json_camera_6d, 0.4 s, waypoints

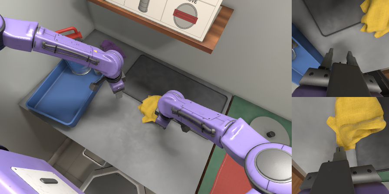R 78 116 763, -4 45 89, 56 -73 39, 1. L -133 -26 787, -4 45 89, 46 80 -38, 45. Base. Camera 798, 4 -45 -89
{"right": {"position": [0.078, 0.116, 0.763], "rotation": [-0.828, -0.515, 0.222, 0.559, -0.730, 0.392], "gripper": 0.001}, "left": {"position": [-0.133, -0.026, 0.787], "rotation": [0.887, -0.393, 0.242, 0.459, 0.802, -0.382], "gripper": 0.045}, "base": [0.000, 0.000, 0.000]}

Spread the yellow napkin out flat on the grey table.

{"right": {"position": [0.105, 0.145, 0.728], "rotation": [-0.801, -0.549, 0.240, 0.598, -0.705, 0.382], "gripper": 0.000}, "left": {"position": [-0.133, -0.026, 0.787], "rotation": [0.887, -0.393, 0.242, 0.459, 0.802, -0.381], "gripper": 0.045}, "base": [0.000, 0.000, 0.000]}
